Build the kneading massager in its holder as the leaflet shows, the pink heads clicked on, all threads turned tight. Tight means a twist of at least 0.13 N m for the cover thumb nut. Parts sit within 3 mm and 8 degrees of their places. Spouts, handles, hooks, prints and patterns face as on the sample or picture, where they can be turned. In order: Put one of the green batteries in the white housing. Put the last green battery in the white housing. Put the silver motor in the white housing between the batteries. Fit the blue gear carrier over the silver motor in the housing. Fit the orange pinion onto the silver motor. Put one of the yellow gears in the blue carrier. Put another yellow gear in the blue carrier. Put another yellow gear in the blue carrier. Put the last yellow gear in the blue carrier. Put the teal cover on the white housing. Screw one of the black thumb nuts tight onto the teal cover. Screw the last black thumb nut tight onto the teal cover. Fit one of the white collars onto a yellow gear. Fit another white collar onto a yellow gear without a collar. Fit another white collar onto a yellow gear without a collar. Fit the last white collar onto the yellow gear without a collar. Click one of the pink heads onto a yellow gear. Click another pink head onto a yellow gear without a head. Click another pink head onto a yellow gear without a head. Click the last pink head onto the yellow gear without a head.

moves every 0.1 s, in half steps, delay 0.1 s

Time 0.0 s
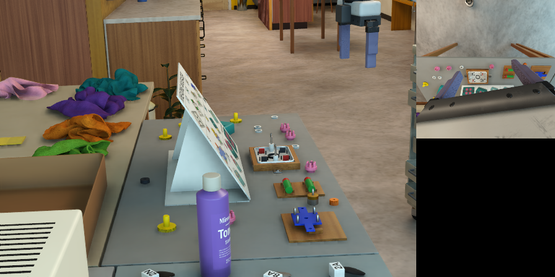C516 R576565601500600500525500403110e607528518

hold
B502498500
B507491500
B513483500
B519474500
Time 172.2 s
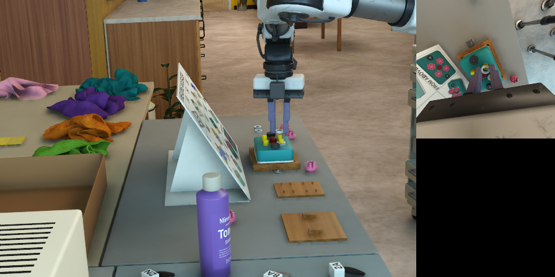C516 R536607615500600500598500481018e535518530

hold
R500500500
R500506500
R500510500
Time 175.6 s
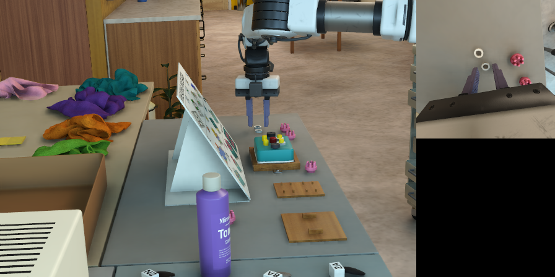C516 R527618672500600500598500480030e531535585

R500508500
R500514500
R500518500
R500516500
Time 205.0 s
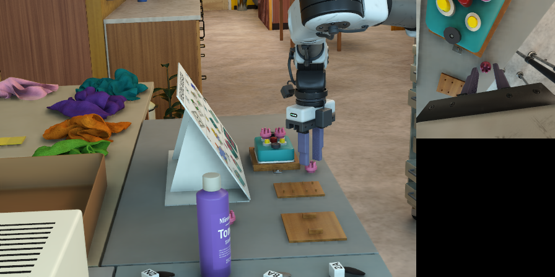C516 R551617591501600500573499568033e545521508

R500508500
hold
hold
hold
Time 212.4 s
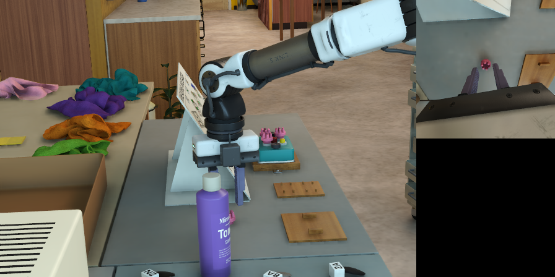C516 R504614527500600500598500522032e575524481

R500510500
R500518502
R500522502
R500520500
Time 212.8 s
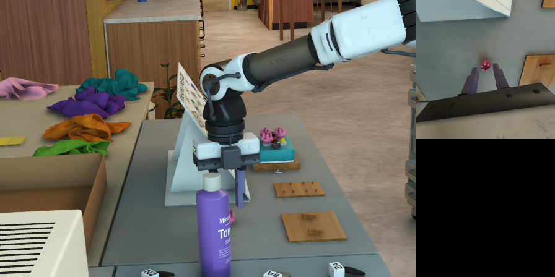C516 R504616527500600500598500521032e575525481

R500516500
hold
R500504500
hold
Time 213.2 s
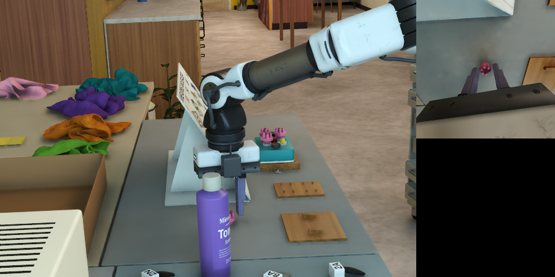C516 R504619527500600500598500521032e574526481

R500500500500500500479
hold
R500500500
hold
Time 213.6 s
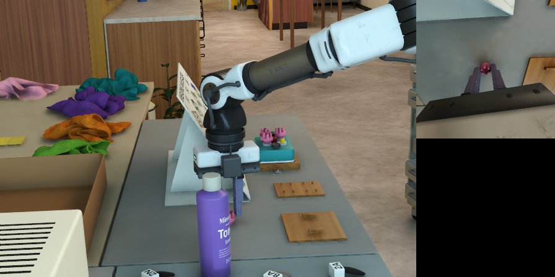C516 R504619527500600500598500521020e574526481

hold
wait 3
R512486510
R526472524
R548468547500504500500
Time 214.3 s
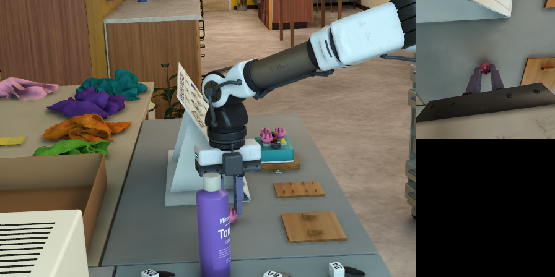C516 R507616529500600500598500521020e575524481

R566474570500506500500
R572478593500508500500
R567478612500508500500
R557478624502510498500
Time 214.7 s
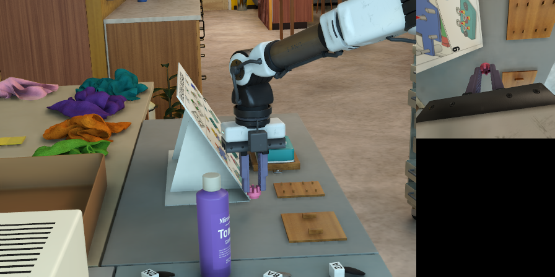C516 R520611547499600499599501517020e574519483

R550478628502510498500
R542476629500510498500
R538476632500508500500
R532476634502508500500
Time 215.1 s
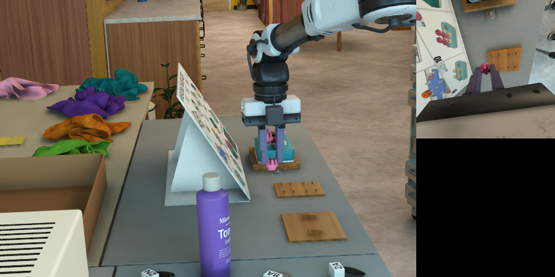C516 R529606573500600499599500510020e559516494

R530478633502508500500
R527480627500508500500
R524484618500508500500
R517496590502506500500
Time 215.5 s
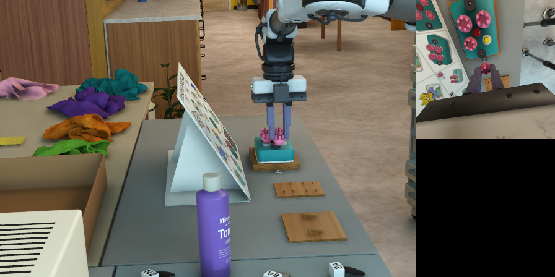C516 R535602599500600499600500504020e543516514

R512508561502504500500
R507510529
hold
hold
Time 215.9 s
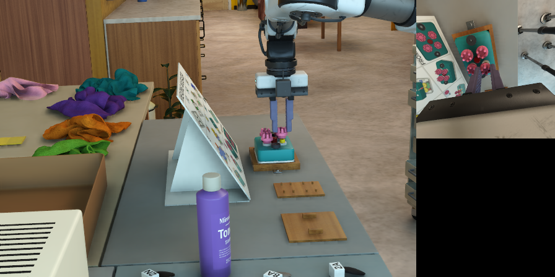C516 R537603607500600500600500503020e539517521

hold
hold
R500504500
R500508500500502498500
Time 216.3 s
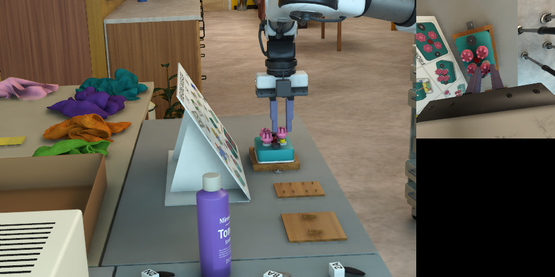C516 R537603607500600500600500503020e539517521

R498512500
R496512499500500500500
R496512499
R494514499
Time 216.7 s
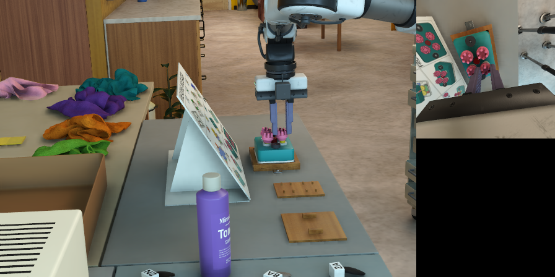C516 R536605607501600500600499502020e539518521

R492516499
R490520500
R488524500
R486526498
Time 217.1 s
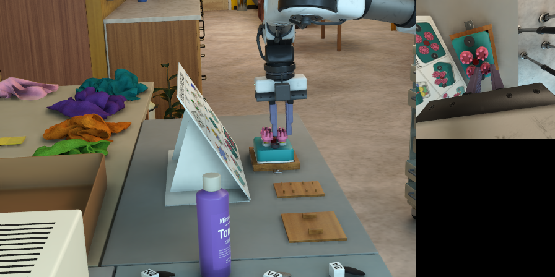C516 R536606607502600500600498502020e538519521

R488524498
R488528498
R486532498
R484536499
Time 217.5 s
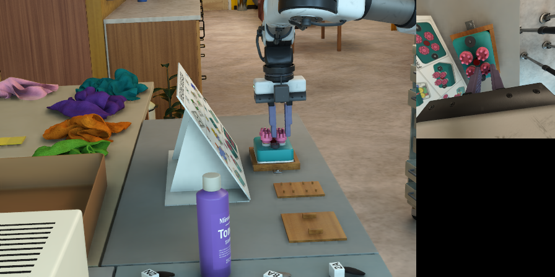C516 R536606607502600500600498502020e538520522

hold
hold
R493518497
R500502498501500504510
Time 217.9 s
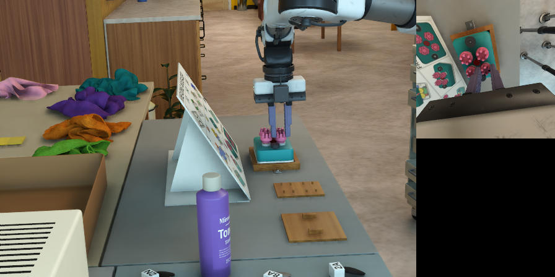C516 R536606607502600500600498502020e538520521

R502500498498500502505
hold
hold
hold
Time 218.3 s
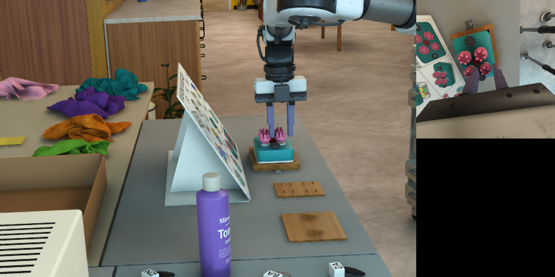C516 R536606607501600499600499502029e538519521

R500500500
R500496500
R498476500
R498450500
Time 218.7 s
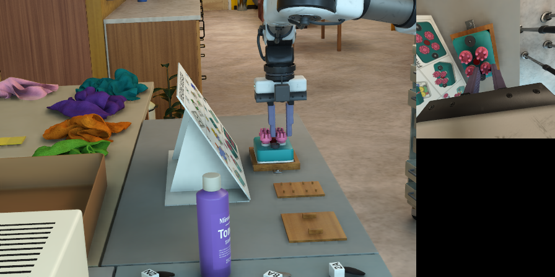C516 R536605607501600499600499502025e539518521

R494422501502500500500
R492408501
R492418501
R496440501500500502540
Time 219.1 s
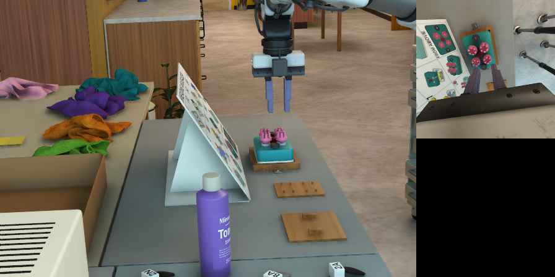C516 R535588607501600500600499502025e542510519

R498470502500500502540
R500490500500500500540
R500500500500500500540
R498500500500500500540
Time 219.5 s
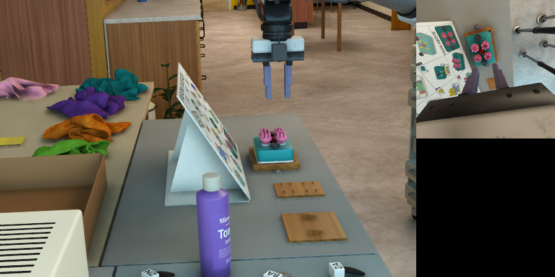C516 R534584607500600500600500502045e543508519

R500500500500500500540
R500502500500500500540
R500502500500500500540
R500500500500500500540
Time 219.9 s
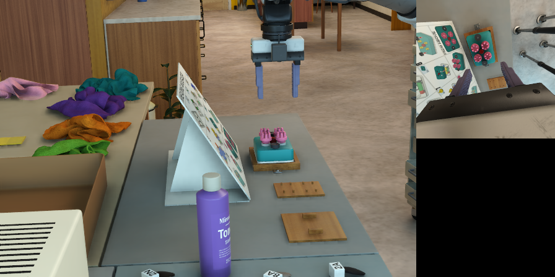C516 R534584607500600500600500502078e543508519

R500500500500500500532
hold
hold
hold
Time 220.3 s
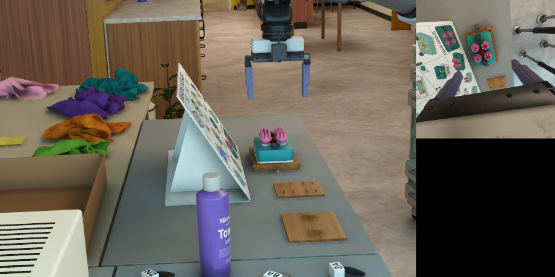C516 R534584607500600500600500502110e543508519

hold
hold
hold
hold
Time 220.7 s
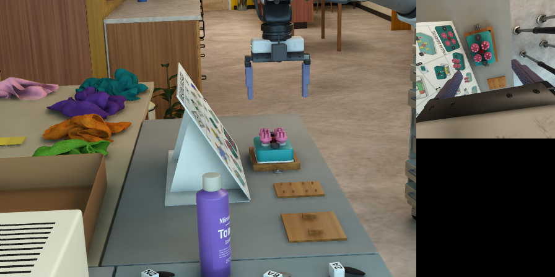C516 R534584607500600500600500502110e543508519

hold
hold
hold
hold
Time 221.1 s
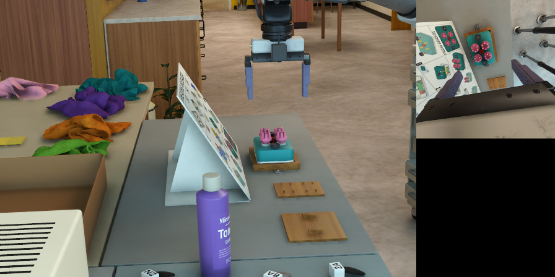C516 R534584607500600500600500502110e543508519

done
